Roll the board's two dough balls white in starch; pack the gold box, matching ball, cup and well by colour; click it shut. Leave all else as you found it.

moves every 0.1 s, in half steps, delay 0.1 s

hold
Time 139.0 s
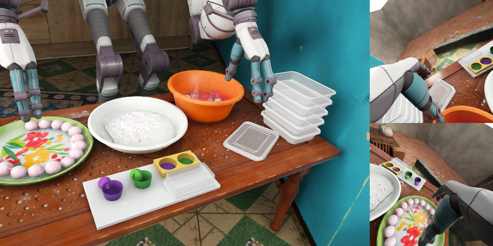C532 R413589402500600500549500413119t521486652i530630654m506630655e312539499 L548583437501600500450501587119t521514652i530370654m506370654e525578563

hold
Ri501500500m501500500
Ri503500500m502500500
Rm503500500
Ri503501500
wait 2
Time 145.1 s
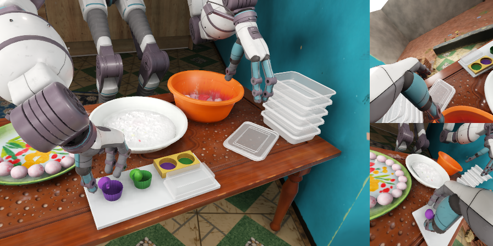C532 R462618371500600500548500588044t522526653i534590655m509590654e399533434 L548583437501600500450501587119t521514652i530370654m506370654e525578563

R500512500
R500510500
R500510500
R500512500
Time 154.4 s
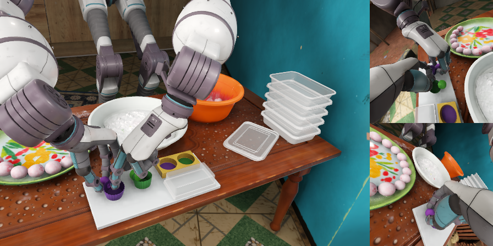C532 R463620371519598491543501590019t521538653i534578655m509577655e388538439 L488613374509597521571479567000t544404617i540364650m507450581e518524484

L500512500e496496496
L501510499e496496496
L501510499e496496496
L500512500e494494495
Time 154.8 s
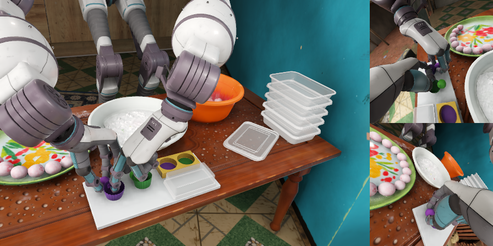C532 R463620371519598491543501590018t521538653i534578655m509577655e388538439 L488615374509597521571479567000t544404617i540364650m507450581e517523483

L500512500e493494496
L500512500e493496496
R500500500 L500500500
hold
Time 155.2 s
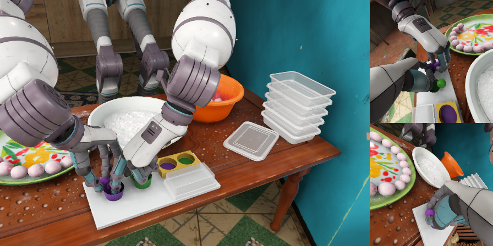C532 R463620371519598490543501590018t521538653i534577655m509577655e388538439 L488617373509598520571480567000t544404617i541364649m507450581e515521482

Li499500500
hold
hold
hold
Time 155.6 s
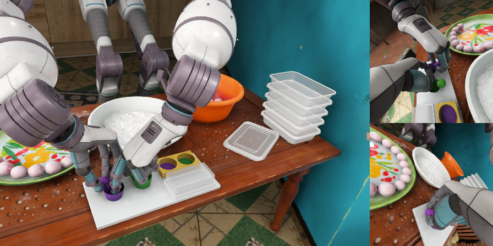C532 R463620371519598490543501590018t521538653i534577655m509577655e388539439 L488617374509597520571479567000t544404617i540364650m507450581e516522482

hold
hold
hold
Li501500500
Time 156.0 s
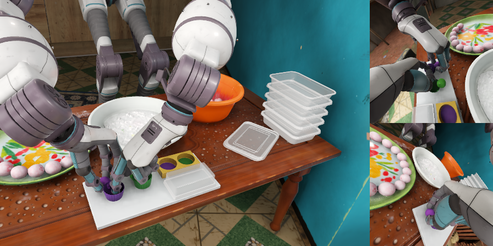C532 R463620371519598490543501590018t521538653i534577655m509577655e388539439 L488617374509597521571479567000t544404617i540364649m507450581e516521482

hold
hold
hold
hold
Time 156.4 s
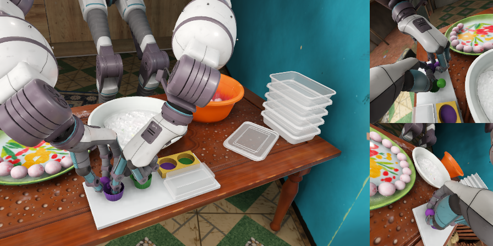C532 R463620371519598490543501590018t521538653i534577655m509577655e388539439 L488617374509597521571479567000t544404617i541364649m507450581e516521482

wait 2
Rt500501500i500499500m500499500
Rt500502500
R500498500
Ri499499500m500499500
R499496501
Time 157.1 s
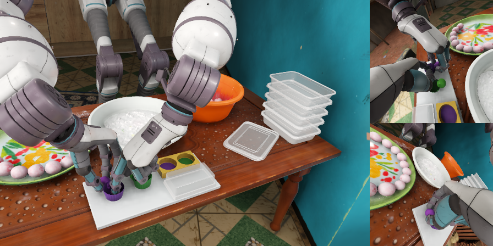C532 R463620371519598490543501590017t522539653i534577655m509576655e388539439 L488617374509597521571479567000t544404617i541364649m507450581e516521482

R499492501 Li499500500
R497490500
R497490503
R497490503
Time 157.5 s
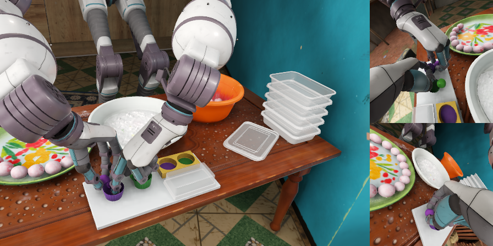C532 R462618371519598490543501590017t522539653i533577655m509576655e386538439 L488617374509597520571479567000t544404617i540364649m507450581e516521482

R496488502
R497486503
R496486504
R496484504
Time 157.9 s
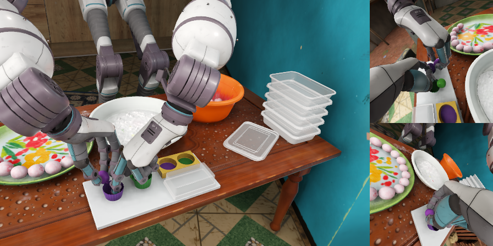C532 R462616372519598490543501590016t522539653i533577655m509576655e384538440 L488617374509597521571479567000t544404617i540364649m507450581e516521482

R497484503
R497484503
R494484503
R496486502
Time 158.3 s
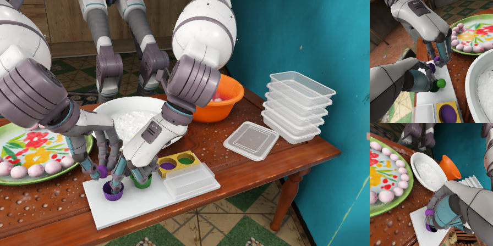C532 R461612373519598490543501590016t522539653i533577655m509576655e382538440 L488617374509597521571479567000t544404617i540364649m507450581e516521482

R499492501
hold
hold
R503486503503508500500 L500490500i501500500
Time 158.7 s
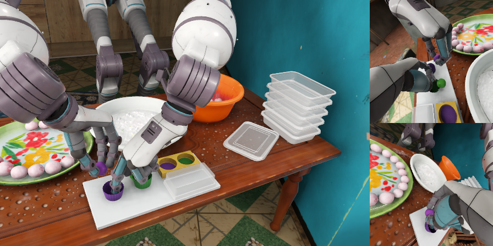C532 R461611373519598490543501590016t522539653i533577655m509576655e380538440 L488617374509597521571479567000t544404617i540364649m507450581e516521482

R504474507504520501500 L500478500
R511474524504528501500 L500464500e535488503
R518480542504534501500 L503454503e550478503
R526490554504536501500 L520446514e577474512
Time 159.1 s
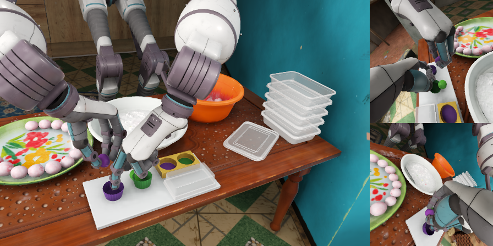C532 R462606376516598490557499582016t522539653i533577655m509576655e376539442 L488611373509597520571479567000t544404617i541364649m507450581e521521483

R529496560506536500500 L540446530e597482528
R530500564506536500500 L564456546e610492544
R531500563506536500500 L577466559e610496552
R531502563506536500500 L584476563
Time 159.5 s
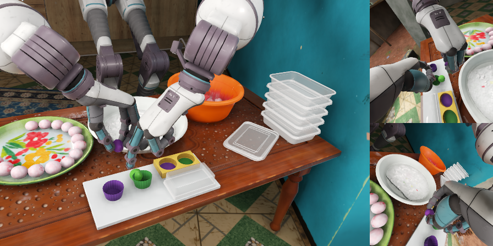C532 R468605389512599490577497564016t522539653i533577655m509576655e367545450 L498601381510598520571479567000t544404617i541364649m507450581e540517488

R530500564506536500500 L585482561
R532502566506536500500 L587486563
R531500563506536500500 L587484563
R531500563504536501500 L587486563
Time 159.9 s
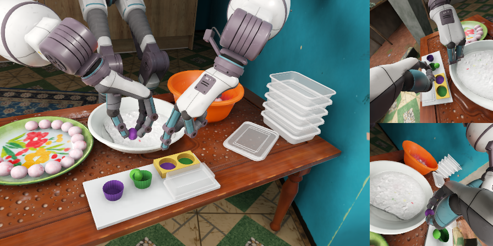C532 R475605403508599491591496541016t522539653i533577655m509576655e360551459 L516597394510598520571480567000t544404617i541364649m507450581e561517502

R530500564504536501500 L584486560
R530500564506536500500 L577488556
R530500561506538500500 L568488548
R531502563504538501500 L555490538
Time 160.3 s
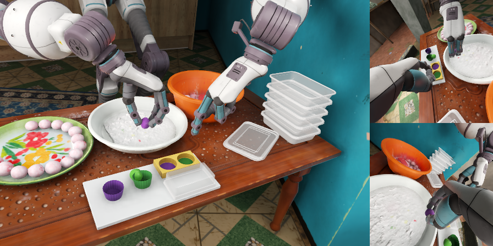C532 R481605417505600493599496514016t522539653i533577655m509576655e357556468 L533594407509598520571480567000t544404617i541364649m507450581e575517516

R530504561504536501500 L542492531
R528512557504536501500 L523496516
R523524549504536501500 L509500505
R516538532504536501500
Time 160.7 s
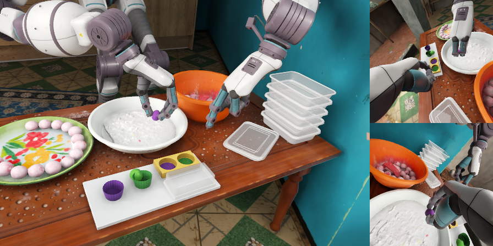C532 R488607429502600496599497486016t522540653i533577655m509576655e359564479 L540592412509598520571480567000t544404617i541364649m507450581e581516524

R508546515504536501500
R502546504504536501500
R500540500504532501500
R501532499501520501500
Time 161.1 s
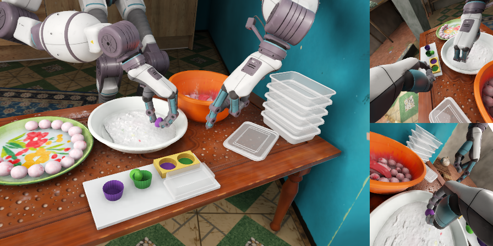C532 R489616433501600500592499460016t522540653i533577655m509576655e363571492 L540593412509597520571479567000t544404617i541364649m507450581e581516524

R501526499
R499516499
hold
R500500500
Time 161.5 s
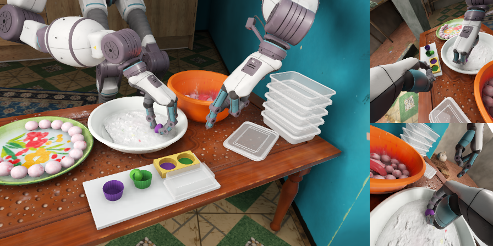C532 R489621433500600500589500455016t522540653i533577655m509576655e366574497 L540593412509597520571479567000t544404617i541364649m507450581e581516524

hold
hold
hold
hold
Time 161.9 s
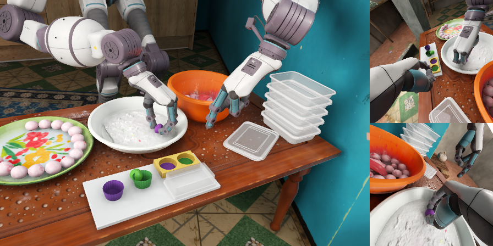C532 R489620433500600500589500455016t522540653i533577655m509576655e366574497 L540593412509597520571479567000t544404617i541364649m507450581e581516524

hold
hold
R500502500
R500506500
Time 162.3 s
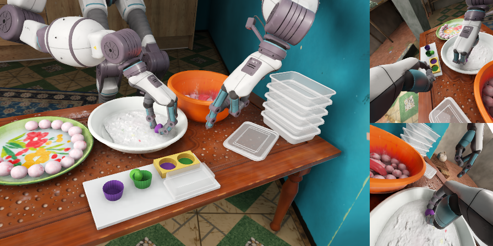C532 R489620433500600500589500455016t522540653i533577655m509576655e366574497 L540593412509597520571479567000t544404617i541364649m507450581e581516524

R500510500
R500510500
R500510500
R500512500
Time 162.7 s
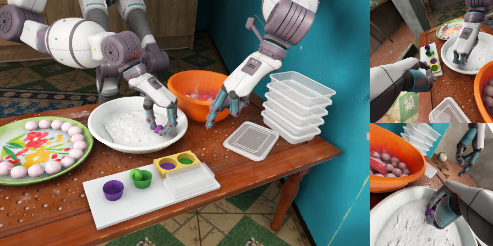C532 R489622433500600500589500455016t522540653i533577655m509576655e366574497 L540593412509597520571479567000t544404617i541364649m507450581e581516524

R500498500m500499500
hold
hold
Ri501499500
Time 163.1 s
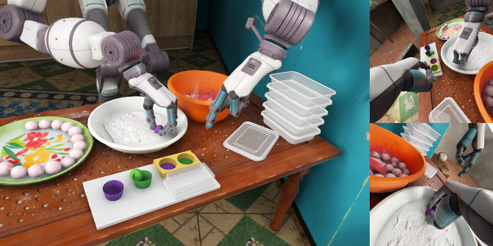C532 R489622433500600500589500455016t521539653i533577655m509575655e366574497 L540593412509597520571479567000t544404617i541364649m507450581e581516524

hold
hold
hold
hold
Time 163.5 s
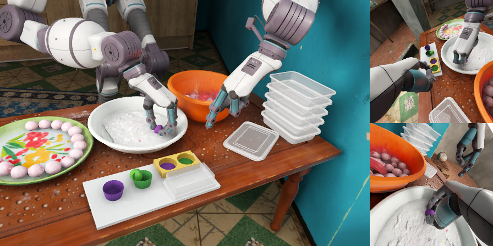C532 R489622433500600500589500455016t521539653i534576655m509575655e366574497 L540593412509597520571479567000t544404617i541364649m507450581e581516524

hold
R494498503504500507500
R490492505508502515500t500499500i500501500m500501500
R490486505512502522500t500496500i500504500m500505500
